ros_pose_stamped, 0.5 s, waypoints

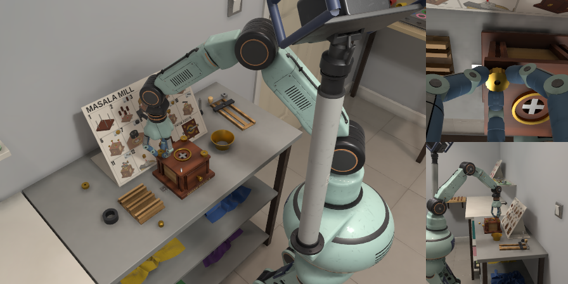R 471 269 121, 0 0 -100, -45 -89 0, 19, tips 0 -18 147, 16 9 146, -15 7 146. Base. Camera -310 814 1049, 51 -52 -68, -70 -71 2
pose: {position: {x: 0.4709, y: 0.2688, z: 0.1207}, orientation: {x: -0.972, y: 0.234, z: -0.002, w: 0.001}}
gripper: {position: 0.0190}
thumb: {thumb_x: 0.0000, thumb_y: -0.0176, thumb_z: 0.1468}
index: {index_x: 0.0160, index_y: 0.0092, index_z: 0.1462}
middle: {middle_x: -0.0148, middle_y: 0.0071, middle_z: 0.1463}
base: {forward: 0.0000, left: 0.0000, turn_left: 0.000}

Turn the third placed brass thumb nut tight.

pose: {position: {x: 0.4716, y: 0.2678, z: 0.1209}, orientation: {x: -0.963, y: 0.268, z: -0.001, w: 0.001}}
gripper: {position: 0.0313}
thumb: {thumb_x: 0.0000, thumb_y: -0.0243, thumb_z: 0.1472}
index: {index_x: 0.0222, index_y: 0.0125, index_z: 0.1465}
middle: {middle_x: -0.0207, middle_y: 0.0112, middle_z: 0.1467}
